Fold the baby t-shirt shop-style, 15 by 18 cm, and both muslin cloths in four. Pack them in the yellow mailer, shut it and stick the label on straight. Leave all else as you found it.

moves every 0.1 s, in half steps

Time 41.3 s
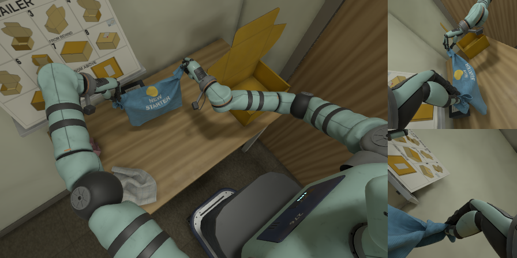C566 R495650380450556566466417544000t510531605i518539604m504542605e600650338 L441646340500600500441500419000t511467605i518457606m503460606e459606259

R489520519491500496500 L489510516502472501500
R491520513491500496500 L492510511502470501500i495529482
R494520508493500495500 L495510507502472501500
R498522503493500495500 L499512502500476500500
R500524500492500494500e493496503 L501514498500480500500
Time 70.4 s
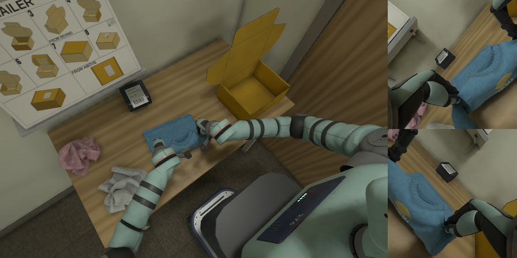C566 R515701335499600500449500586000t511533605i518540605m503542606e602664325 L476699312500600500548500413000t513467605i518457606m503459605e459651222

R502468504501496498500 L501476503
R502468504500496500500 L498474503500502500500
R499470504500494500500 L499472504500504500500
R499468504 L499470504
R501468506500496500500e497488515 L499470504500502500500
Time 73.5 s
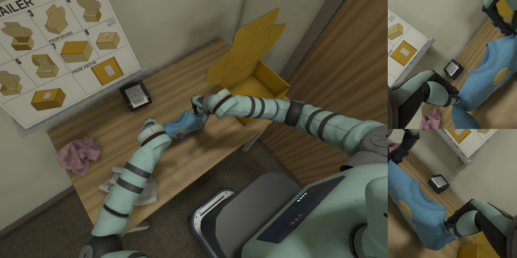C566 R510674345500600500443500582000t511533605i518540605m503542606e594655333 L471674321500600500543500410000t513467605i518457606m504459605e454639230

R490464522 L492462519
R490464522 L490464518
R488466521 L489466519
R487468522 L491466520500502500500
R488468524 L491468520
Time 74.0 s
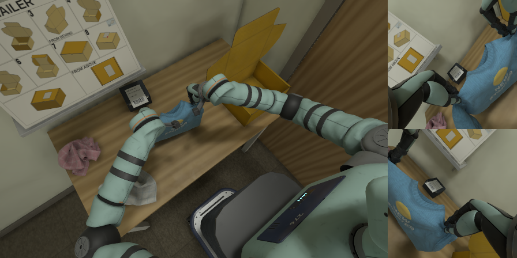C566 R506665352500600500443500582000t511533605i518540605m503542606e589649336 L467665327500600500542500409000t513467605i518457606m504459605e453634235

R488468524 L488468521
R487468525502500501500 L488468521502502501500
R487470525502498501500 L490470522
R488470524503498502500 L490470522503502502500
R487468525 L490470522503502502500
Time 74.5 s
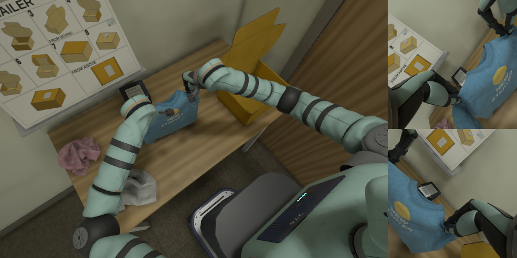C566 R502658358499600501442499582000t511533605i518540605m503542606e585643339 L464658333499600501541501409000t513467605i518457606m504459605e453629241

R486468527503500502500 L488468524503502502500
R485468529503498502500 L488468524503502502500
R485470529503498502500 L487468525504502501500
R485470529503498502500 L487470525504502501500
R485470529503498502500 L486470527503502502500
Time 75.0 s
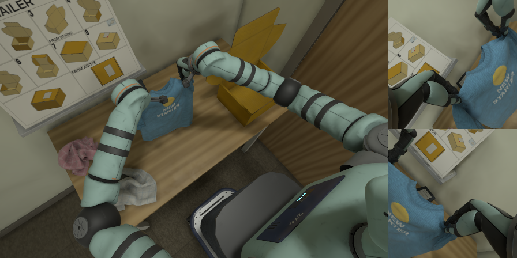C566 R496650368497600504441496581000t511533605i518540605m503542606e581636341 L459650341498600504539505408000t513467605i518457606m504459605e454624246

R484472530505500503500 L485474526503502502500
R484476530 L485476526503502502500
R482480529503498502500 L483478527503502502500
R482482529503498502500 L483480527504502501500
R482486529503498502500 L483486527506502502500
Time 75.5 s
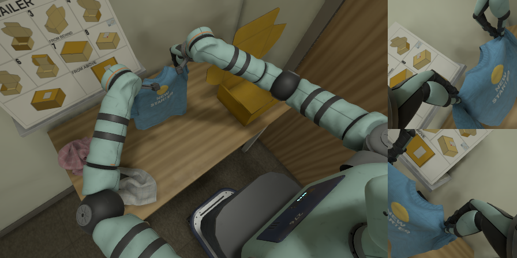C566 R491645377496600506441493580000t511533605i518540605m503542606e576629342 L454644349497600507537508407000t513467605i518457606m504459605e457620252

R481492528503498502500 L482492526
R481498528 L482500526
R483506527 L483504527
R486506524 L484508523
R490506515 L489506516
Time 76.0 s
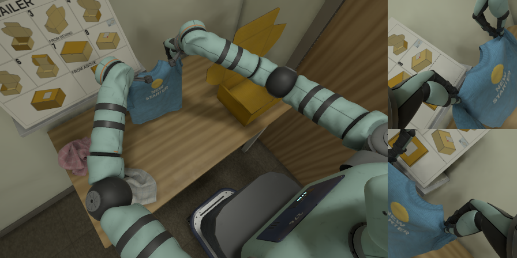C566 R485646384495600507440492580000t511533605i518540605m503542606e571623341 L448646357497600508537509407000t513467605i518457606m504459605e461618258

R497502505
R503498499502500501500 L501498498
R502496497
hold
hold
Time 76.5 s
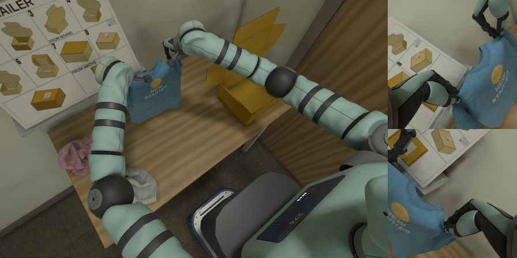C566 R485647385495600507440491580000t511533605i518540605m503542606e571623341 L448646357496600508537509407000t513467605i518457606m504459605e462618259

hold
hold
hold
R504496498
hold
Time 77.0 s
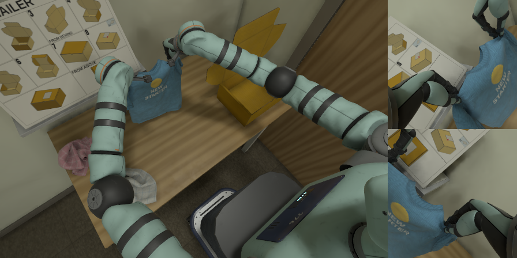C566 R485647385495600507440491580000t511533605i518540605m503542606e571623341 L448647357496600508537509407000t513467605i518457606m504459605e462618259

hold
hold
hold
hold
hold
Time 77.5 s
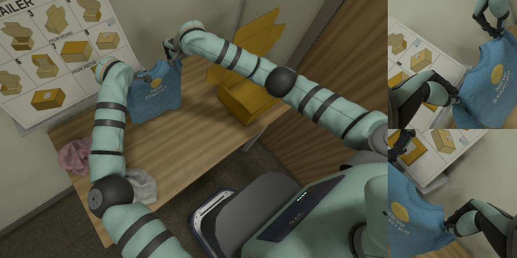C566 R485647385495600507440491580000t511533605i518540605m503542606e571623341 L448647357496600508537509407000t513467605i518457606m504459605e462618259

hold
hold
hold
hold
hold
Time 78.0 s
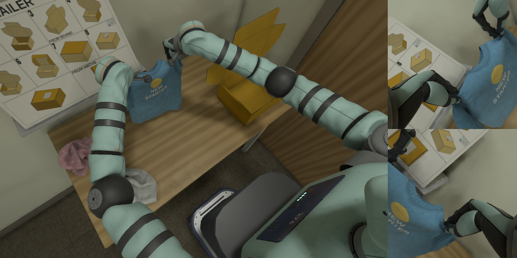C566 R485647385495600507440491580000t511533605i518540605m503542606e571623341 L448647357496600508537509407000t513467605i518457606m504459605e462618259

hold
hold
hold
hold
hold
R502498497 L502498497
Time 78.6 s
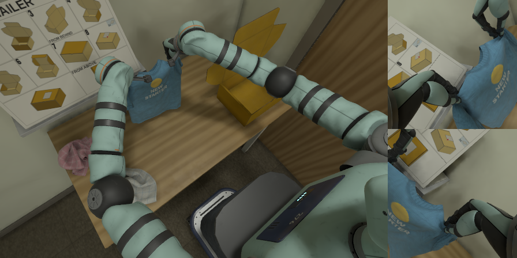C566 R485647385495600507440491580000t511533605i518540605m503542606e571623341 L448647357496600508537509407000t513467605i518457606m504459605e462618259

R503504495 L503504495500502500500
R506514492 L506514492500504500500
R511524488 L506524487500504500500
R512530486 L509530484500506500500
R513532485497502501500 L513534482500506500500
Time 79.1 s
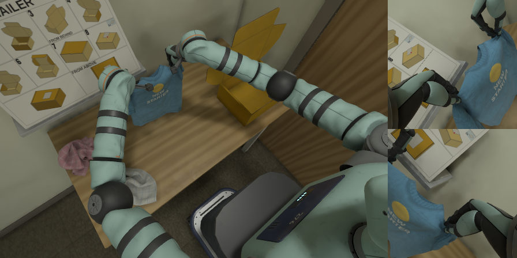C566 R486653383495600507440491580000t511533605i518540605m503542606e573627341 L449653355497600508533509406000t513467605i518457606m504459605e461621256

R514530480 L513532482500506500500
R515530479500498500500 L514530480500506500500
R515530479e519520501 L515530479500506500500
R515528479 L516528477500508500500
R518526478 L516526477498508499500
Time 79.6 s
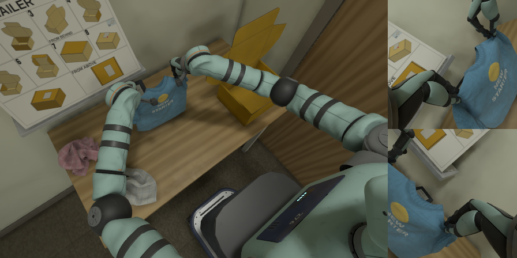C566 R490662378494600507440491580000t511533605i518540605m503542606e578634341 L453662350497600509528509404000t513467605i518457606m504459605e459628250

R519528477498498499500 L517528475498506499500
R517528475 L517528475500506500500
R518526474500498500500 L517526475501506498500
R519526472 L518526474501506498500
R518526474 L521526473500506500500e493514478
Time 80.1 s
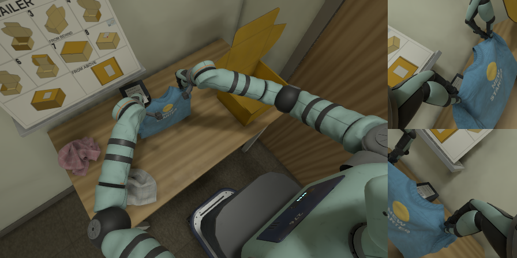C566 R495671371494600507439491579000t511533605i518539605m503542606e584642339 L458671343498600509522509403000t513467605i518457606m504459605e458634244

R518524474 L521524473500506500500
R521524473500498500500 L519524472500506500500
R521526473 L519524472500508500500
R519526472 L519526472500508500500
R519524472498498499500 L519526472500506500500
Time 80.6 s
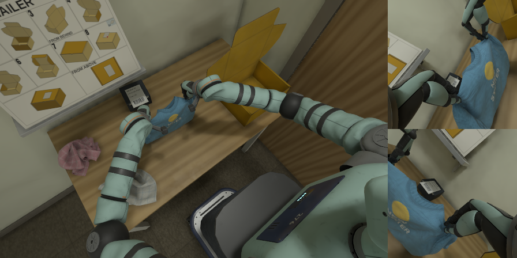C566 R500679364494600507438491578000t511533605i518539605m503542606e590649337 L463679336498600509516509402000t513467605i518457606m504459605e456639237

R519524472 L519524472498506499500
R519526472500498500500 L519524472498506499500
R521526473 L519524472500506500500
R521524473 L521524473500506500500
R519524472e520512492 L521526473500506500500
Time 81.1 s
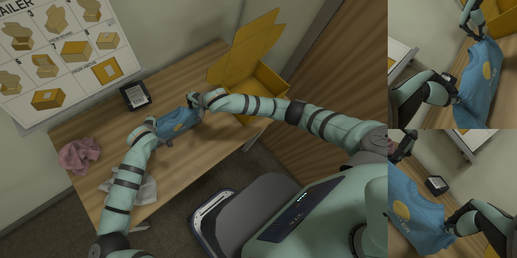C566 R505686357494600506437491577000t511533605i518539605m503542606e596655333 L468686329499600509510509401000t513467605i518457606m504459605e457644230

R518526474500498500500 L518526474500506500500
R520526475500496500500 L518526474500506500500
R520526475 L518526474
R517526475500496500500 L517524475500504500500
R517526475500496500500 L518526474500504500500
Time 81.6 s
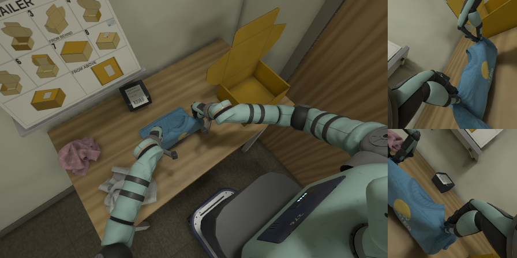C566 R510694351494600506435491576000t511533605i518539605m503542606e603659331 L473693323500600509506509401000t513467605i518456606m504459605e458648224

R518526474500496500500 L518526474500504500500
R518526474500496500500 L520526475500504500500
R517526475500496500500 L520526475
R517526475500496500500 L518526474500504500500
R520526475500496500500 L518526474
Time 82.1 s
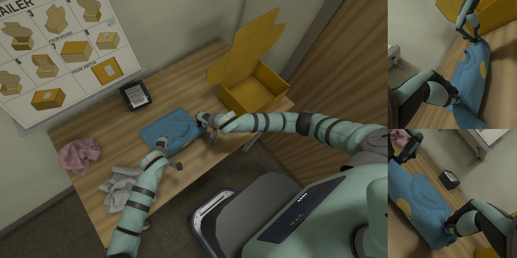C566 R515702343494600506432491573000t511533605i518539605m503542606e608662327 L478702316500600509503509400000t513467605i518456606m504459605e460652218

R520526475500496500500 L518526474500504500500
R517524475498496499500 L520524475500504500500
R517524475498496499500 L518526474500504500500
R518526474500496500500e519506494 L518526474
R518526474500496500500 L518524474500502500500
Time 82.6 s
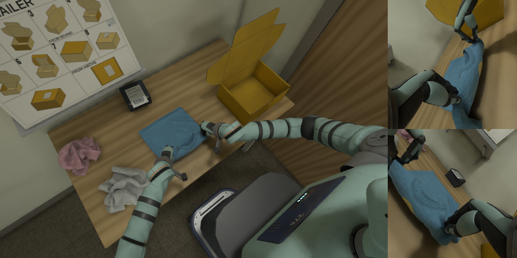C566 R520710337494600506429492570000t511533605i518539605m503542606e613665324 L483710309500600509500509400000t513467605i518456606m504459605e463656212

R520524475500496500500 L521524473500504500500
R518522474500496500500 L521522473500504500500
R519522472502496501500 L519522472502502501500
R519522472502496504500 L518524471504502501500
R521522473504496505500 L521522470506502499500
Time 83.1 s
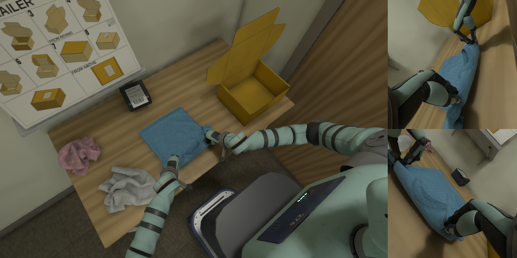C566 R525717330492600506427490568000t511533605i518539605m503542606e619667321 L488717303500599510497510401000t513467605i518456606m504459605e467660206

R520520475504496505500 L519520472506500499500
R515516479503496502500 L516516477
R511512484502498501500 L511510484503500499500
R506504492 L507504490
hold
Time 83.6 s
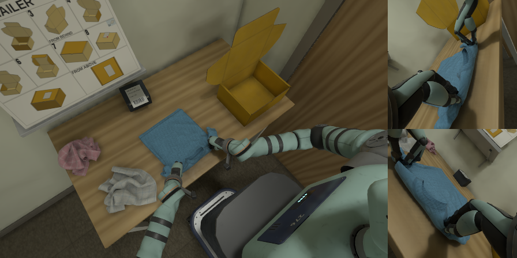C566 R528721326490599508426487566000t511533605i518539604m503542606e623669317 L492721297501599514498514401000t513467605i518456606m504459605e471663200

hold
hold
hold
R503498499502500501500t507539475i496476484m501485491 Lt506459474i496528483m501513492
Rt505526487i498488493m500494495 L501498498t503473486i498516492m500504496
R501498498t502502497i500508500m500509499 Lt501498497i499497499m500490500
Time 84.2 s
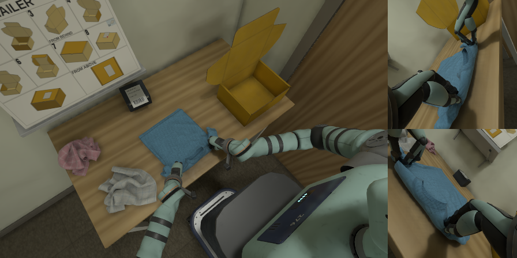C566 R528721326489599509426486566000t511533605i518539604m503542606e623669317 L492721297501599514498514401000t513467605i518456606m503459605e471663200

Rt502487500i500519501m500513500 Lt500512499i500485500m500481501
Rt503485500i499520500m501516500 Lt500515499i500482499m501482500
Rt502483501i499517500m501512500 Lt500517500i500485498m501487500
Rt500493500i500506500m500506500 Lt500508500i500494499m500496500
Rm500501500 Lt500502500i500501500
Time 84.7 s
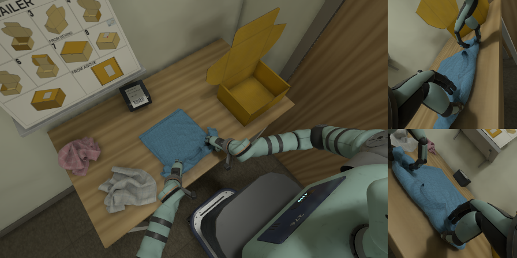C566 R528721326489599509426486566029t513518604i517561605m504560605e623669317 L492721297501599514497514401030t513482604i518439604m504440605e471663200

Rt500501500i500498500 Lm500501500
Lm500501500
Rt500501500i500499500
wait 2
R508496489496498495500e503496507 L508498491496500502500
R516496477493496493500e504494508 L516496480491500503500
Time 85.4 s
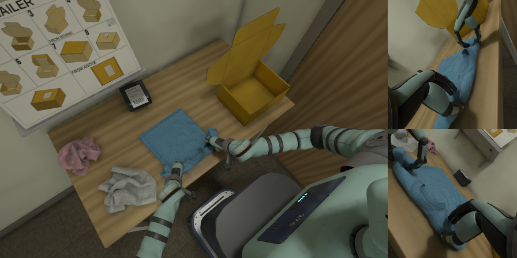C566 R529721325491599508425488565027t513519604i518559605m503559605e623669318 L492721297500599512497512401027t513481604i518441605m504441605e471664200

R521496470489494488500 L521496473484500501500
R522494472487494484500 L523494474480498501500
R516484484491496489500 L515484481487496501500
R509472494 L506474487496494499500
R508460498 L501460491498494499500
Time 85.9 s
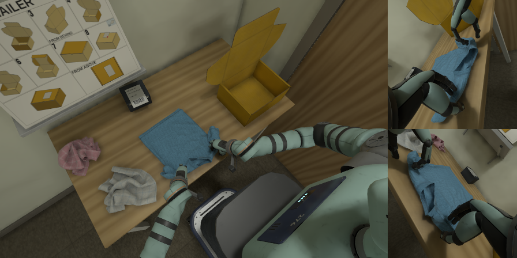C566 R533718320500600500422500563027t513519604i518559605m503559605e625668319 L497718291500600501500501400027t513481604i518441605m504441605e471664199

R510448502 L498446492499494502500
R511446505 L496446492500492500500
R511452505e505490513 L495452494500490500500
R509456508500502500500e503490514 L493456495500488500500e490492500
R506460512e502492511 L490458498500488500500e492492502
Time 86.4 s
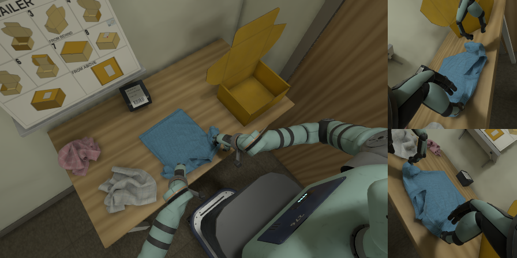C566 R536705321500600500423500563027t513519604i518559605m503559605e627665322 L495705289500600501509501400027t513481604i518441605m504441605e469662197

R507460515500502500500e502492511 L486460500500486500500
R506462516500504500500e501492513 L483462500500486500500
R505462518 L480462501500486500500
R505462521 L476462503500486500500
R505464525501502498500 L473464503500486500500
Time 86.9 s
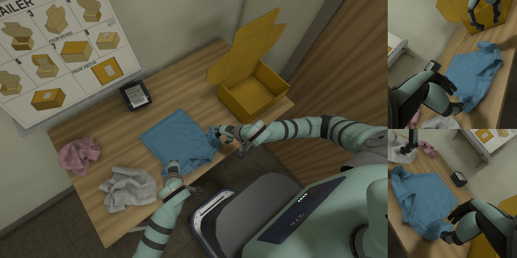C566 R537695326500600500424500565027t513519604i518559605m503559605e628663325 L489695290500600500522500402027t513481604i518441605m504441605e467660198

R502466528500504500500 L472464505500486500500
R501466530 L467466509500486500500
R502468533500502500500 L464468509501486503500
R501468537 L462468510501486503500
R500470539500502500500 L459468510500486500500
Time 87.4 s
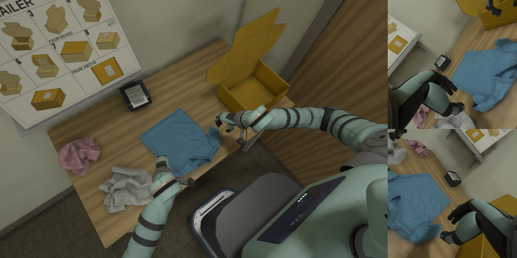C566 R537687336500600499425500567027t513519604i518559605m503559605e627658331 L480687292499600501535501406027t513481604i518441605m504441605e464658201

R499470540500502500500 L455472512500486500500
R500474542501504498500 L454474514500488500500
R500478534 L463478511500490500500
R500484524 L475484507502492501500
L486490503
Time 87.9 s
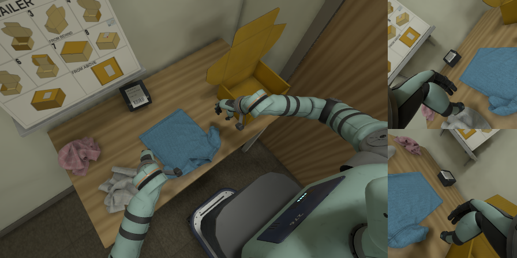C566 R536681346501600500427501568027t513519604i518559605m503559605e626653335 L469681295500600501545501411027t513481604i518441605m504441605e461654204

R502496501
L501496498
hold
L503498499
L508502503500506500500
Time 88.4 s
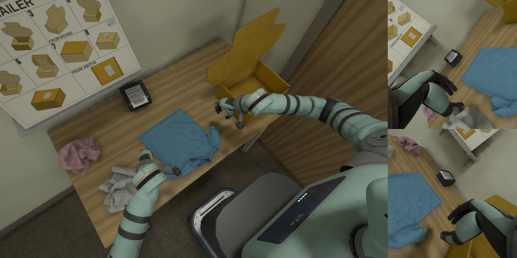C566 R536681346501600500427501568027t513519604i518559605m503559605e626653336 L468681296500600501544501410027t513481604i518441605m504441605e460654204

L513504509500512500500
L520508516500520500500
L525512520500526500500
L530514521500528500500
L528516519500528500500
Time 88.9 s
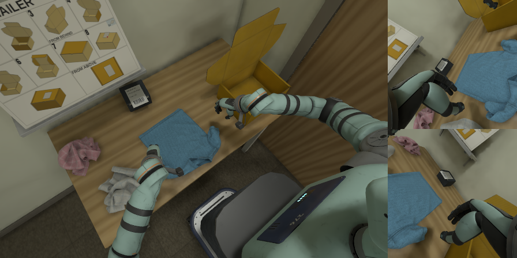C566 R536681346501600500427501568027t513519604i518559605m503559605e626653336 L474685301500600500524500403027t513481604i518441605m504441605e460654207

R501496498 L526518518500530500500
L525518517500530500500
L523520516500528500500
L521522515501528498500
L521522515501528498500
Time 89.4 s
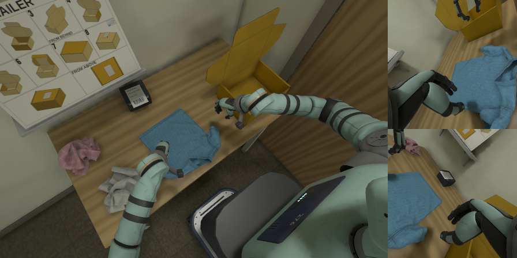C566 R536681346501600500427501568027t513519604i518559605m503559605e626653336 L480691306500600500496500400027t513481604i518441605m504441605e460654211

L522524513500528500500
L521526512500530500500
L516526511500530500500
L516526511500528500500
L518528510500528500500
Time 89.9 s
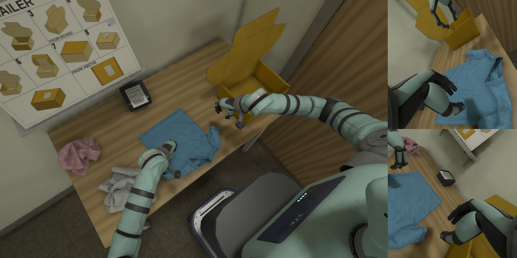C566 R536681346501600500427501568027t513519604i518559605m503559605e626653336 L485699310500600500469500405027t513481604i518441605m504441605e461654217

L516528509500528500500
L514528507500528500500
L513528506500528500500
L511532505500528500500
L511532505500526500500
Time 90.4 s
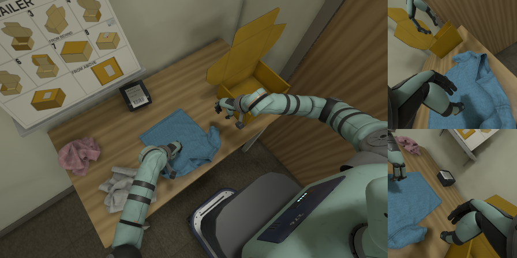C566 R536681346501600500427501568027t513519604i518559605m503559605e626653336 L489708312500600500444500417027t513481604i518441605m504441605e462654223

L511532505500524500500
L510540502500518500500
L511548498500512500500
L512546494500508500500
L511538491500508500500
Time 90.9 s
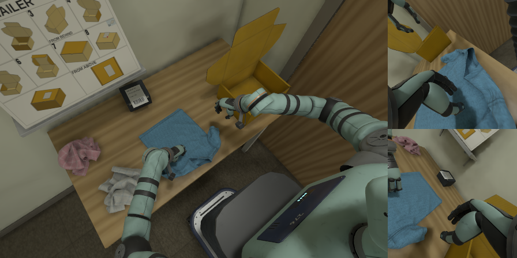C566 R536681346501600500427501568027t513519604i518559605m503559605e626653336 L492721313500600499433500425027t513481604i518441605m504441605e467658227

L515522486
L515506481502504501500
L519498472
L523498463500500500500
L530496457
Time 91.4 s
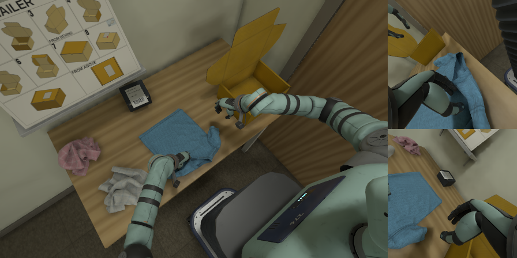C566 R536681346501600500427501568027t513519604i518559605m503559605e626653336 L497723306500600500432500427027t513481604i518441605m504441605e468660222

L532496454
L531498456497502498500
L530498457495506497500m500501500
L529498455495508494500t500495499i500503499m500502499
L532498454491510492500t501490498i500506499m500504499
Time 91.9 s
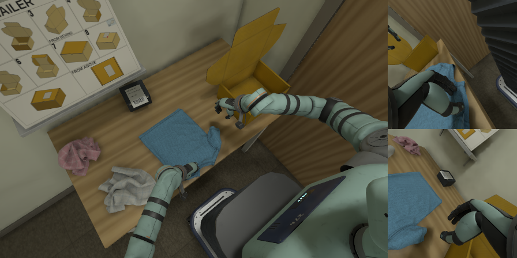C566 R536681346501600500427501568027t513519604i518559605m503559605e626653336 L506723294503600496428500430024t513479604i518442605m504442605e468661214

L528498456491512492500t501488498i500507499m500504499
L523496463491512492500t501493498
L515494474492510494500t500498500i500502500m500502500
L505488486493508495500t499510502i500494501m500496501
L496476492i500493501
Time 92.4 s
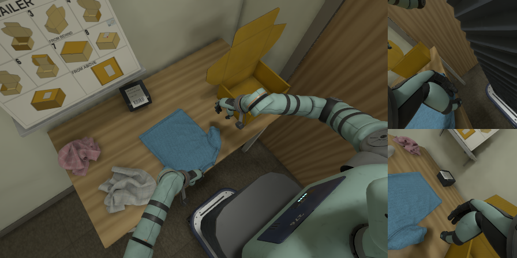C566 R536681346501600500427501568027t513519604i518559605m503559605e626653336 L510721287508599489422500437017t513474603i518445605m504444605e466660212

L489462492
L482452490e481480489
L481448489
L481452489500498500500
L480458491500494500500
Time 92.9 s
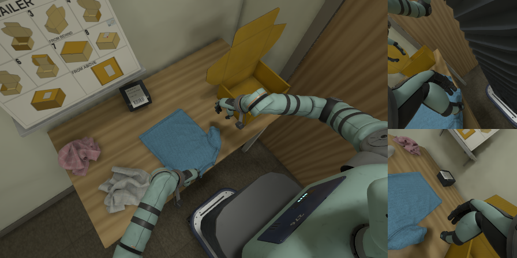C566 R536681346501600500427501568027t513519604i518559605m503559605e626653335 L506710284508599489423500436026t513480604i518441605m504441605e460654208

L477464491502486501500
L476468493502478504500
L473470496502476504500
L472472498502476504500
L470472498502476504500
